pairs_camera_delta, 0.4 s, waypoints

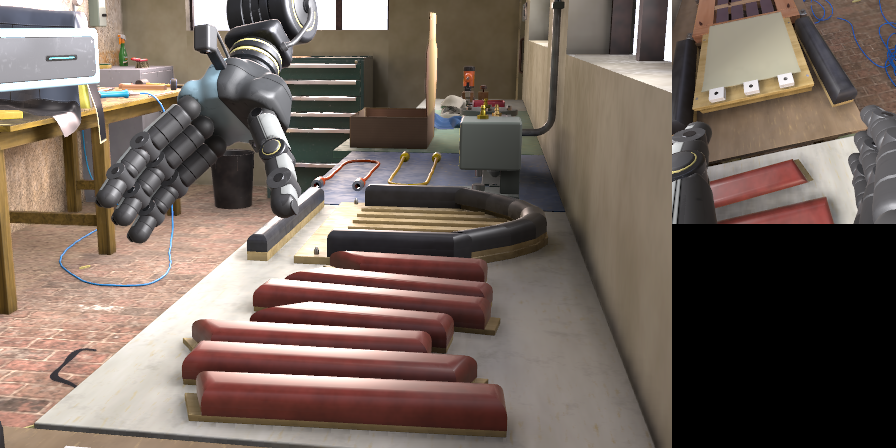R -131 -21 860, -21 80 -56, -91 5 41, 152, tips 0 -92 176, 30 90 178, 0 90 178, -30 90 178. Camera 394, 0 -98 -22

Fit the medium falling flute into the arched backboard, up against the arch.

position x=+0 y=+15 z=+3
